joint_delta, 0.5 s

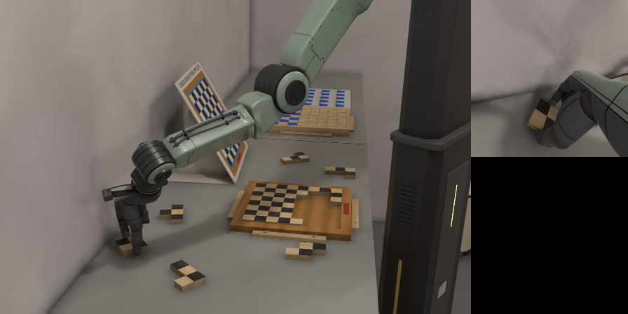R joints -75 35 44 -37 -84 102, 352 543 21, 0 0 -100, 93 -36 0, 33, tips 20 20 149, 20 92 150, 8 52 84, -13 48 75. Torso joints 826. Base. Camera -613 1290 660, 62 -71 -34, -76 -65 0

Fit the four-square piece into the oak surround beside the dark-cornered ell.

R500490544502473480485t501525495i503476496m500500493r500501495
